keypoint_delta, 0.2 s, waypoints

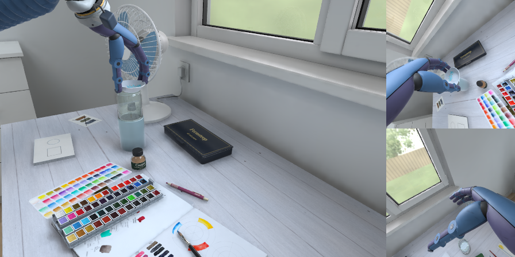R 86 -48 136, 29 45 85, 95 0 -32, 116, tips 15 -27 139, 23 111 142, 6 111 142, -11 111 137. L -165 182 591, -14 99 5, -58 -4 -82, 61, tips 16 -39 147, 23 -116 140, 6 -116 145, -15 -148 125. Camera 421, 1 44 90, 100 -2 0

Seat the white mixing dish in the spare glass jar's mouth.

R500500500501500500500500500 L483501553509501512490500489t501495499i500504501m500501500r500500500
